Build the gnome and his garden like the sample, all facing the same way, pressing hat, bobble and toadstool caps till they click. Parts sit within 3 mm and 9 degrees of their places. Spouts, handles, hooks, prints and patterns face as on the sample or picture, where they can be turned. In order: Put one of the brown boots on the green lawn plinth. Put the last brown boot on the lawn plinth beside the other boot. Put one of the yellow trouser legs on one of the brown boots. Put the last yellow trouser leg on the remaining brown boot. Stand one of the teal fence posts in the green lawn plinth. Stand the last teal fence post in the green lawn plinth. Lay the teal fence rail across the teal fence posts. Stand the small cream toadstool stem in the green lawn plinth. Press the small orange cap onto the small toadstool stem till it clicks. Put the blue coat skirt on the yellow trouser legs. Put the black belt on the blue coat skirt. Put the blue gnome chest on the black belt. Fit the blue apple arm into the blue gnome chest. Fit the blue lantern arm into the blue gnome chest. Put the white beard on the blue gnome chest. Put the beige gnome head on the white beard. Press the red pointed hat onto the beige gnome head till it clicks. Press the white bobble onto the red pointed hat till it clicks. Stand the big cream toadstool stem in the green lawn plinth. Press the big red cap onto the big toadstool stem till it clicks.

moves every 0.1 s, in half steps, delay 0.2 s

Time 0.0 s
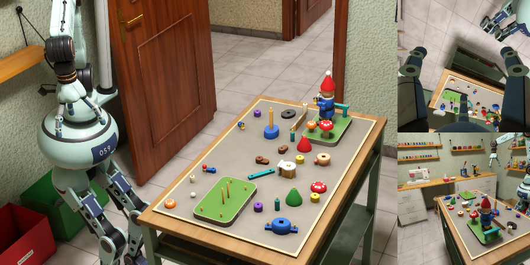C531 R385712626501600501557499582142t500418647i571541647m429541647e376631710

hold
R500494500
R502478500e500480500
R502462498e498460500
R503450496e498448500
R502450498500500500500e498450500
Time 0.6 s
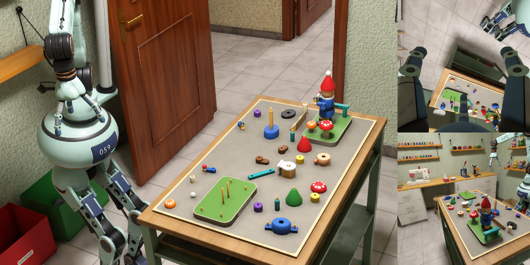C531 R384708627501600500557499582142t500418647i571541647m429541647e376630710

R500456500e498452500
R500468502e496452497
R498482502e497458495
hold
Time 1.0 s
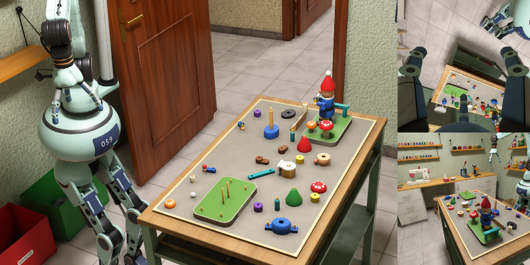C531 R385698626501600500557499582142t500418647i571541647m429541647e376619710

R498504502
R495502503
R497496504500500500500
R502498498
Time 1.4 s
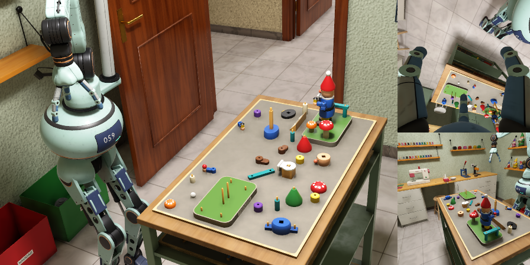C531 R385697626501600501557499582142t500418647i571541647m429541647e376614710

B504499501
B513496502
B526492505
B540489507
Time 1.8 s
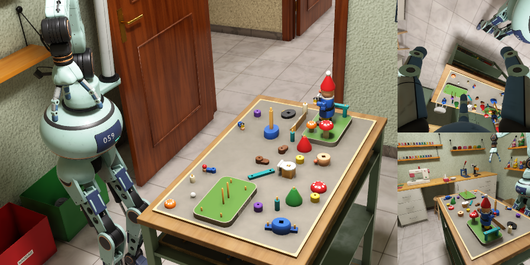C531 R385697626501600501557499582142t500418647i571541647m429541647e376614709

B550486509
B556484510
B558484511
B557484511
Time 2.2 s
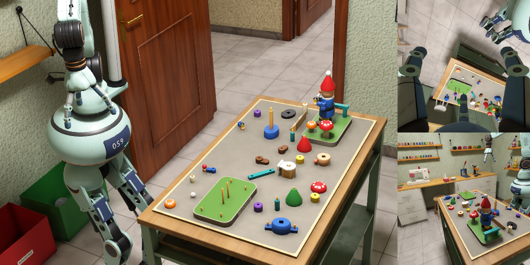C531 R403697609501600501554499584142t500418647i571541647m429541647e391614692

B552485510
B544487508
B531491506
B518495504
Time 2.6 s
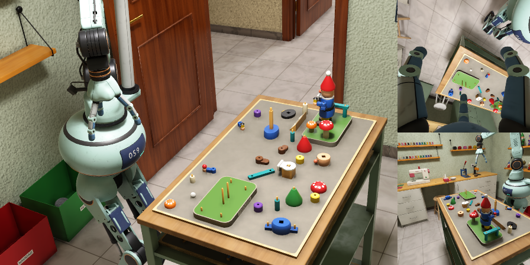C531 R420697593500600501552499585142t500418647i571541647m429541647e404614678

hold
hold
hold
hold
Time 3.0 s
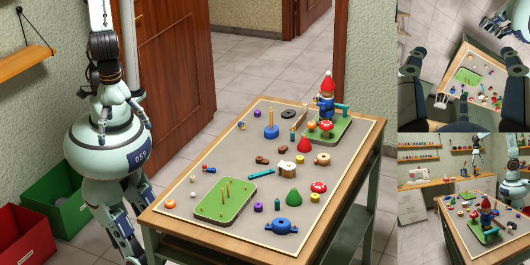C531 R425697588500600501551499586142t500418647i571541647m429541647e411614671

hold
hold
hold
R516490511500506500500t500503500i497498500m503498500
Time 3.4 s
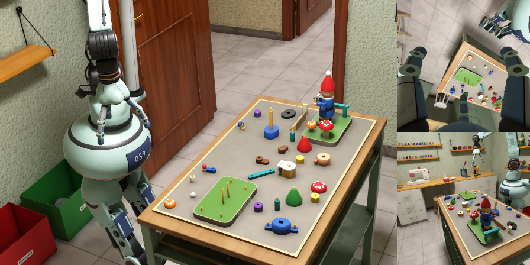C531 R425697589500600501551499586142t500418647i571541647m429541647e410614671

R537486521500514500500t500512500i490494500m510494500
R562502536500522500500i490494500m510494500
R584524549500528500500t500510499i491495499m509495499
R593540555500534500500t500506500i491495500m509495500
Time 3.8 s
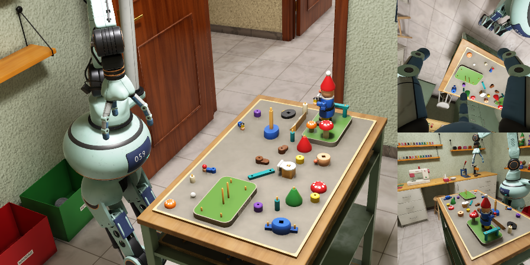C531 R430695592500600501557499582131t500426647i564537647m436537647e410614673

R595548555500540498500t500505500i490495500m510495500
R595552555500544498500t500505500i490494500m510494500
R597556555500546498500t500507500i490494500m510494500
R597556555500548498500t500508500i490494500m510494500
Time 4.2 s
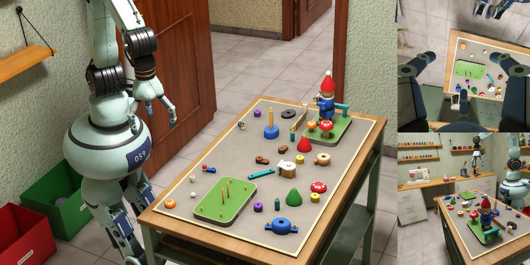C531 R450704604500600500577500563107t500435647i552530647m448530647e412613676

R597556557500552498500t500508500i490494500m510494500
R595556555501552496500t500508500i490494500m510494500
R597556555501554496500t500509500i490494500m510494500
R597558557500556498500t500509500i489494500m511494500
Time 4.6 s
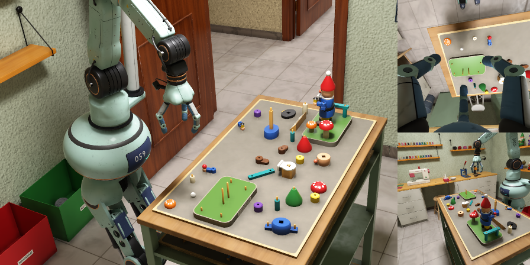C531 R470716616499600500595501531082t500445647i540523647m460523647e418615673

R595556557500556498500t500511500i489494500m511494500
R597556555500556498500t500512500i495497500m505497500
R595556555500554498500t500512500i496497500m504498500
R597558555500554498500t500512500i498499500m502499500
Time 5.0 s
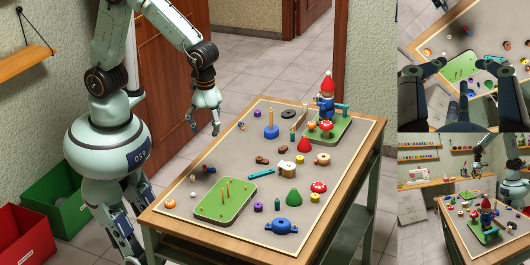C531 R491728628499600500600501490055t500457647i528516647m472516647e429618669

R597558555501554496500t500502499i494496498m506496498
R599558556501554496500t500504500i499500500m501499500
R597558555500552498500t500504499i495498499m505497499
R597558555500550498500t500504500i502501500m498501500
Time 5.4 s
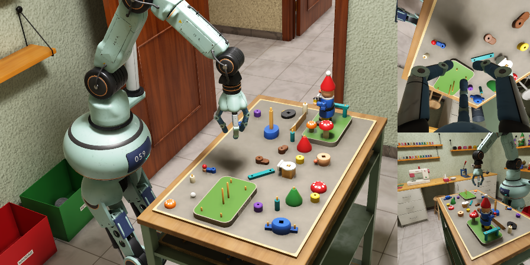C531 R511740640499600500588501452041t500468646i523513646m477513646e445626668

R595558555500546498500t500501500i502501500m498501500
R595560555500544498500
R594560553500542498500
R585560547501536496500
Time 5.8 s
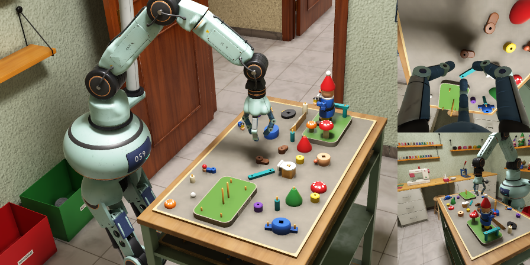C531 R532753652499600500565501424040t500472646i524514646m476514646e463638670

R572556540501528496500
R552550528500520498500
R533542517500514498500
R517524507500508498500
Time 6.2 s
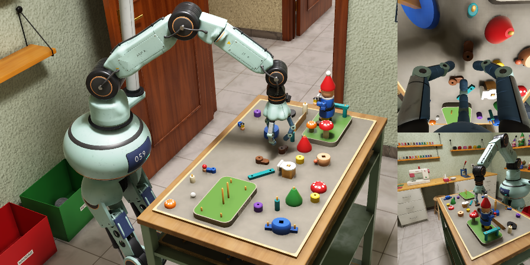C531 R549765662499600500545500410041t500472646i525514646m475514646e477653674

hold
hold
hold
R498512498500498500500
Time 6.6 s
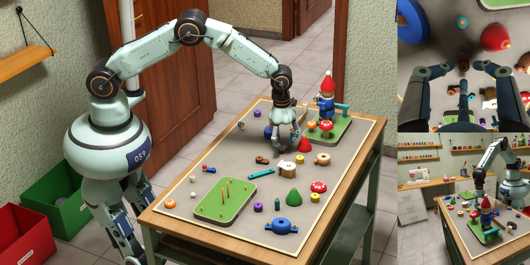C531 R552769664499600500540500408041t500472646i525514646m475514646e481659675

R497524495500496500500
R497526495
R498522498502498498500
R498518500
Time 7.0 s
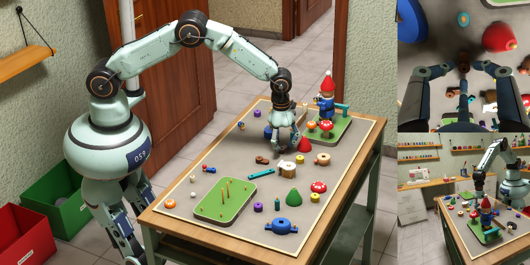C531 R551772663499600500541500409041t500472646i525514646m475514646e481660674

R498514500500498500500
hold
hold
Rt500505500i496498500m504498500
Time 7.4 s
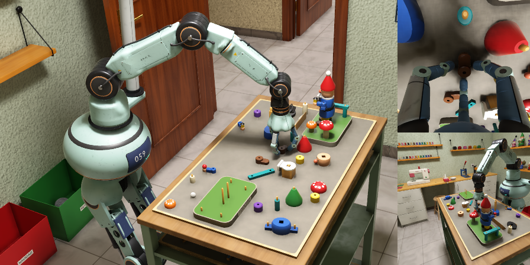C531 R551776663500600501543501410041t500472646i525514646m475514646e482662674

Rt500511500i490494500m510495500
Rt500511500m510495500
Rt500502500i498499500m502499500
Rt500503498i496497497m504498498
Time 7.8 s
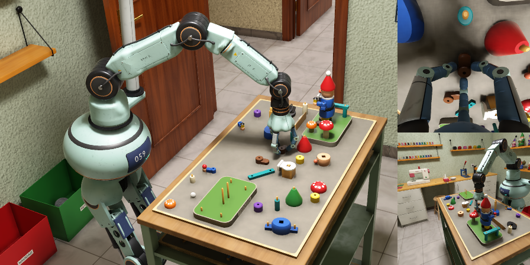C531 R551776663500600501543501410025t500480647i518511647m482511647e482662674

Rt500507496i491494495m508495495
Rt500508496i490494495m510494495
Rt500509496i490493495m510494495
Rt500508497
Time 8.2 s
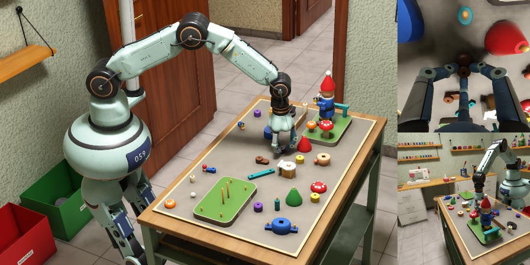C531 R551776663500600501543501410023t500481646i517510646m484510645e482662674

Ri490493495
Rt500509497i489493495
R500496500m510494495
R495476495500504500500t500509496
R487454483500512500500m511493495
